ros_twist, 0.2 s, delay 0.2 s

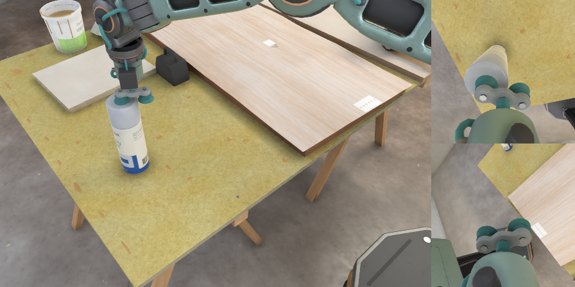R 448 -76 403, 5 68 -73, 86 -40 -31, 40. L 684 497 196, 2 2 -100, -52 -85 -3, 0. Camera 99 757 671, 56 -45 -70, -64 -77 -1

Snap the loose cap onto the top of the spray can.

right_twist: {linear: {x: -0.001, y: -0.002, z: 0.000}, angular: {x: 0.00, y: 0.00, z: 0.00}}
right_gripper: {position: 0.040}
left_twist: {linear: {x: -0.001, y: 0.001, z: 0.056}, angular: {x: 0.00, y: 0.00, z: 0.00}}
left_gripper: {position: 0.000}
